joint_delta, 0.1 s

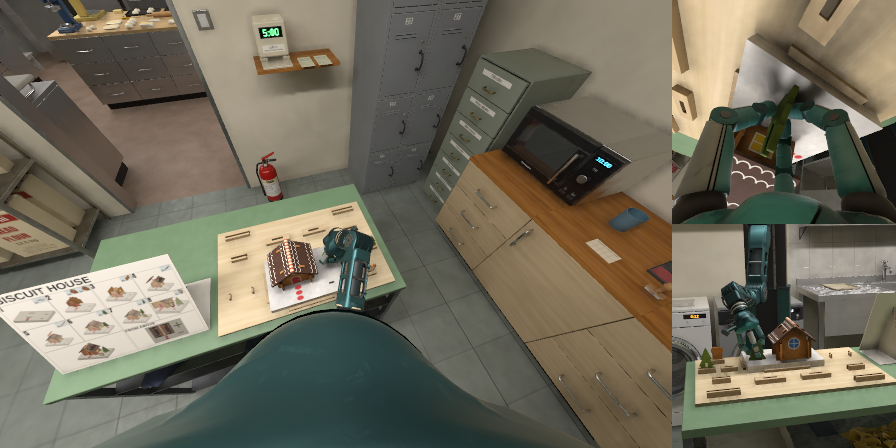R joints 11 10 96 34 -72 158, 494 22 64, -1 32 -95, -96 -27 -8, 13, tips 0 -19 152, 11 7 151, -11 6 151. Torso joints 754. Base. Camera 104 -1 820, 59 -1 -81, -2 -100 0

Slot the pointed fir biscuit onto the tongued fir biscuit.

R500500500500500500513t500497501i506504501m493504501 B500500500
